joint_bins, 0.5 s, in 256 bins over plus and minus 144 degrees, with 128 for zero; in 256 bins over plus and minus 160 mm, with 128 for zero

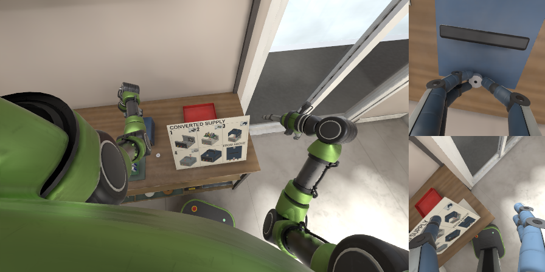R joints 4 5 131 45 -99 112, 522 -161 1239, 42 6 -91, -18 -97 -14, 126, tips 0 -75 146, 12 74 147, -12 74 147. L joints 38 27 59 -34 -81 -95, 488 597 970, 6 -8 -99, -48 87 -10, 13, tips 0 16 144, 12 -15 146, -12 -15 146. Torso joints 838. Base. Camera 93 23 1824, 43 15 -89, 33 -94 0

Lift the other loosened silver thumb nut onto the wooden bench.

128 128 128 128 128 128 255 128 128 128 128 128 128 128 128 128 131 138 110 146 111 180 0 128 128 128 128 128 128 128 128 128 128 128 128 128
